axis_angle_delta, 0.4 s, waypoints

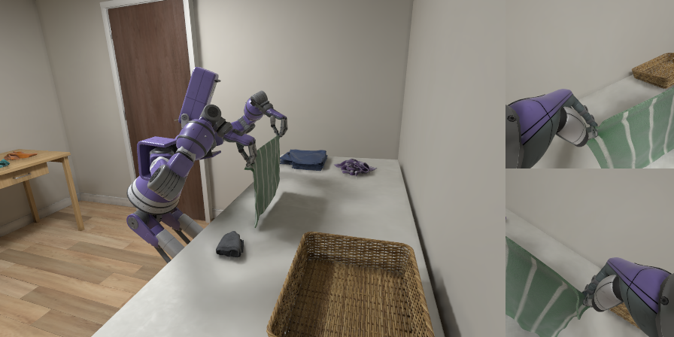R 483 -186 1072, 13 11 -98, 99 5 14, 0, tips 16 44 124, 23 55 127, 6 44 122, -13 47 121. L 484 228 1093, 11 -27 -96, -99 6 -13, 0, tips 18 -42 123, 23 -55 127, 3 -49 123, -13 -48 122. Base. Camera 893 -1225 1393, -34 89 -30, 94 34 -5

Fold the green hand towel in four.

right position: 0.1 -0.1 0.1; rotation: -0.43 -0.40 -0.81 0.2; thumb: 0.5 3.8 -2.3; index: -0.5 -3.0 -1.5; middle: -0.2 -0.5 -0.3; ring: 0.0 0.0 0.0
left position: 0.1 0.1 0.0; rotation: 0.85 0.01 0.53 0.2; thumb: 0.3 -3.4 -2.0; index: -0.4 2.7 -1.3; middle: 0.2 0.7 -0.4; ring: 0.0 0.0 0.0
base: 0.0 0.0 0.0
